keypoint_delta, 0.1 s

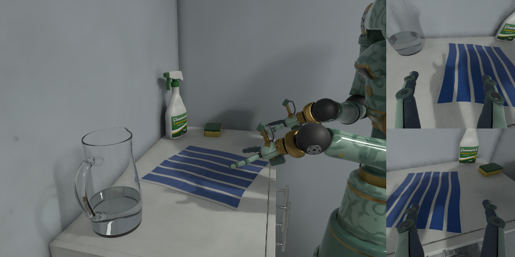R 226 292 836, -81 44 40, 44 0 90, 83, tips 0 -50 96, 0 49 97. L 108 292 625, -80 44 41, 45 0 89, 83, tips 0 50 96, 0 -49 97. Camera 415, 0 33 95, 100 1 0

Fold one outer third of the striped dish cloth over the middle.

R500520501i500500500 L500519500501501500501500500i500500500
